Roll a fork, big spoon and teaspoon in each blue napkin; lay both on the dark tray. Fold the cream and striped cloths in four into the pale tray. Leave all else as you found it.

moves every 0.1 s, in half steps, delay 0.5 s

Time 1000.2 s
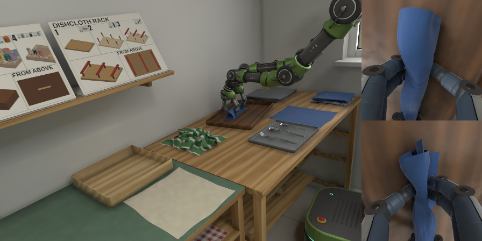C521 R575650687514599492586484451005t500487645i512509646m488510647e664578655 L557650661514599492414516548015t500516645i512485646m488482647e622583592

hold
hold
hold
R502498499
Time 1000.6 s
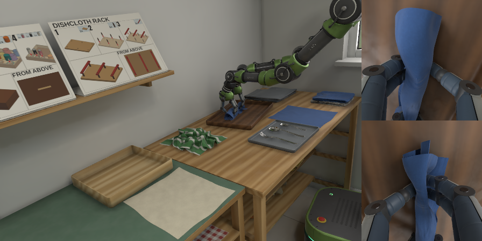C521 R573651688514599493586484451005t500488645i512509646m488510647e661574656 L555651662514599492414516549015t500516645i512485646m488482647e620580594

hold
hold
hold
R503498498
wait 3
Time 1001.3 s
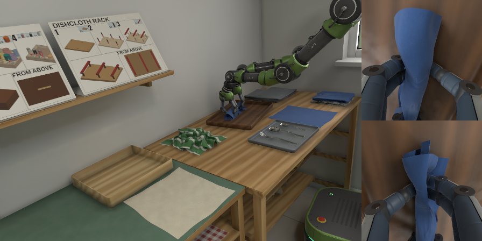C521 R573651688514599493586484451005t500488645i512509646m488510647e661574656 L555651662514599492414516548015t500516645i512485646m488482647e620580594

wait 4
R502498499
Rt500510495i500492496m500491496 L503500498t500489496i500508497m500509497
Rt500499499i500504499m500502499 L503502498t500501499i500497499m500499499
R503498498t500485500i500517500m500516500 Lt500516500i500484500m500486500
R503502498t500480501i500522501m500521500 L502502499t500522501i500479501m500481500
R505502497t500481501i500519501m500519500 L502498499t500523501i500481501m500482500
Rt500490500m500511500 L502500499t500519500i500490500m500490500
Rm500504500 L502500499500500500500t500516500m500497500
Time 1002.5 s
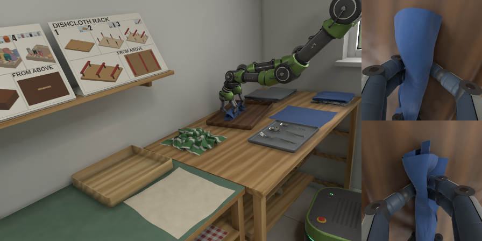C521 R573651688514599492586484451005t500488645i512509646m488510647e661574656 L555651662514599492414516548016t500516645i512485646m488482647e620580594

R502498499 Lt500512500
hold
R503496501 L503500496
Lt500504501
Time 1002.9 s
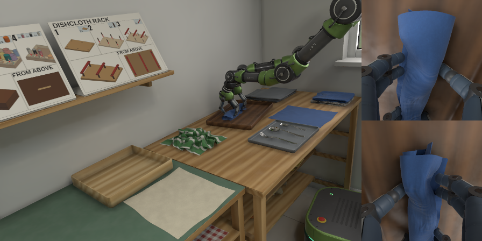C521 R573651688514599492586484451044t500468645i512529647m488530647e661574656 L555651662514599492414516549052t500533645i512465647m488465647e620580594

R503496501 L503498496t500502501
R502496499 L501498497t500500501
L501498497t500499501
Lt500498500
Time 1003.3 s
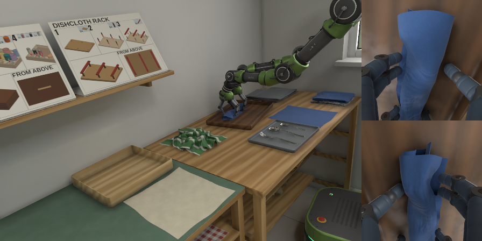C521 R573651688514599492586484451048t500466645i512532647m488532647e661574656 L555651663513599493414515549063t500543645i512463647m488463647e620580594

Lt500497500
Lt500496500
Lt500496500
Lt500496500
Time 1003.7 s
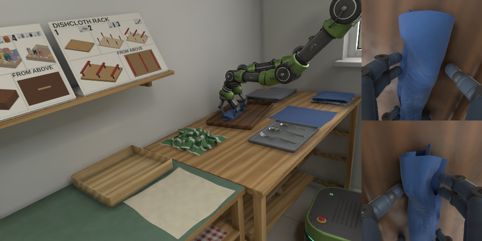C521 R573651688514599492586484451048t500466645i512532647m488532647e661574656 L555651662513599493414515549064t500544646i512463647m488463647e620581593

Lt500497500
Lt500497500
hold
R503496498
hold
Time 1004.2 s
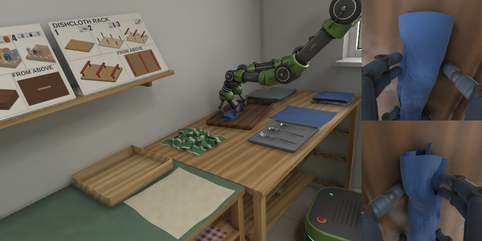C521 R573651688514599492586484451048t500466645i512532647m488532647e661574656 L555651662514599493414516549060t500541646i512463647m488463647e620581593

hold
R503498498 Lt500501500
R503498498 L502496499
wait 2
R500494500t500497500i500504500m500504500 L500494500t500503500i500497500m500497500
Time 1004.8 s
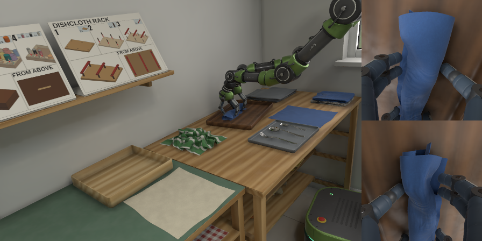C521 R573651688514599492586484451048t500466645i512532647m488532647e661574656 L555651662514599492414516549057t500537646i512463647m488463647e620581593

R498490501t500491500i500509500m500509500 L497490502t500510500i500491500m500491500
R497482502 L497484502t500509500
R497476504 L497478502
R499470503t500498500 L498472501
R503468501 L500468500
R503468498 L503468498
R505470497 L505470497
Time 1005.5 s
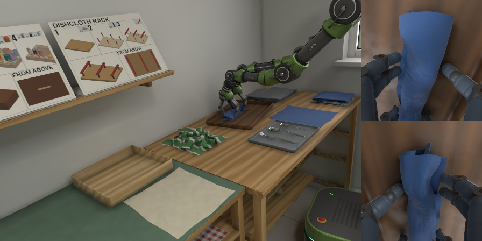C521 R573650688514599492586484451055t500463645i512535647m488535647e661574656 L555650662514599492414516549064t500541646i512460647m488460647e620580594

R505474497 L505474497
R505480497 L503478498
R503486498 L503486498
hold
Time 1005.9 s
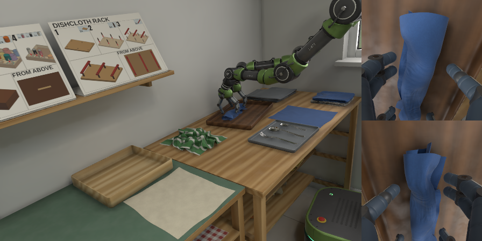C521 R572646688514599492586484451065t500458645i512541647m488540647e661574656 L554647663514599492414516549075t500547646i512455647m488455647e619580594

hold
hold
hold
R502490499e495486503 L503492498e497490502
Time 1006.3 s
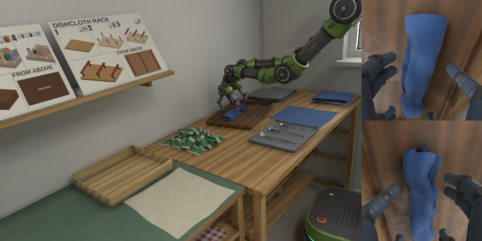C521 R572642688514599493586484451065t500458645i512541647m488541647e662575656 L554642663514599492414516549075t500547646i512455647m488454647e620581593

R502480499e495476503 L503480498e497478502
R502464499e495460503 L502466499e497464502
R503450498e495450503 L502450499e497452502
R503436498e497444502 L502436499e497444502
R503434498e497440502 L503432498e497442502
R503436498e495438503 L503436498e497440502
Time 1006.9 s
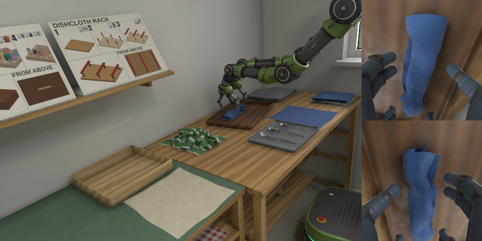C521 R572641688514599492586484451065t500458645i512541647m488541647e662575656 L555641663514599492414516549075t500547646i512455647m488454647e620581593

R503442498e495436503 L502442499e497438504
R502442499e495436503 L502444499e496438505
R502442499e495436503 L502442499e496438505
R502442499e495436503 L502440499e497440502
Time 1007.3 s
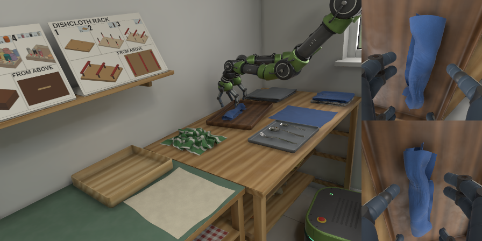C521 R572635688514599492586484451065t500458645i512541647m488541647e662570656 L555635663514599493414516549075t500547646i512455647m488454647e620575593

R503442498e495438503 L502440499e497440502
R503442498e495438503 L502442499e497440502
R504444500e495438503 L502444499e495440503
R504444500e495438503 L502444499e495440503
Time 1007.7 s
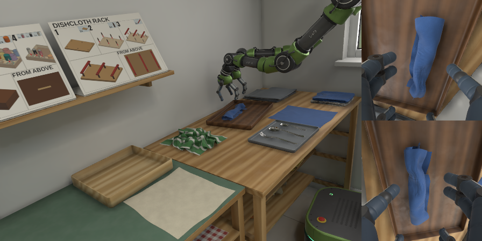C521 R572625688514599492586484451065t500458645i512541647m488541647e662561656 L555625663514599492414516549075t500547646i512455647m488454647e620566593

R503444501e495436503 L502444499e497440502
R502442499e495436503 L502444499e497440502
R502444499e493436504 L503444498e497440502
R503450498e493436504 L503450498e497440502
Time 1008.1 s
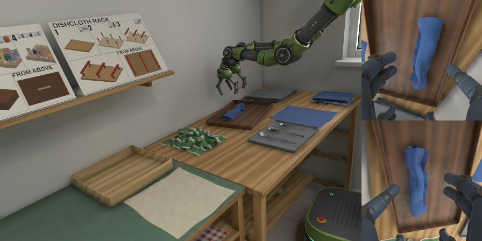C521 R572616688514599492586484451065t500458645i512541647m488541647e662552656 L555616663514599492414516549075t500547646i512455647m488454647e620557593

R503462498e493442504 L503462498e496446505
hold
hold
hold
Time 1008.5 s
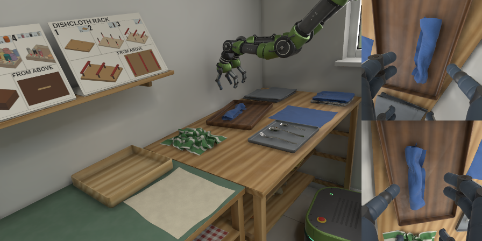C521 R572607688514599492586484451065t500458645i512541647m488541647e662543656 L554607663514599493414516549075t500547646i512455647m488454647e620548593

hold
B499500499
B491501495
B477502486
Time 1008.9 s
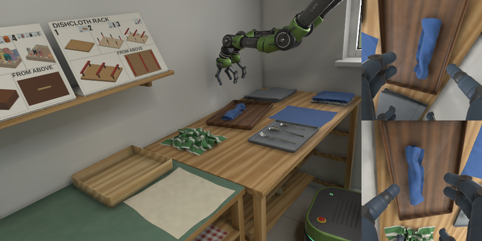C521 R572601688514599492586484451066t500458645i512541647m488541647e662535656 L555601663514599492414516549075t500547646i512455647m488454647e620540593

B461504476
B449505469
B442506466
B442505466
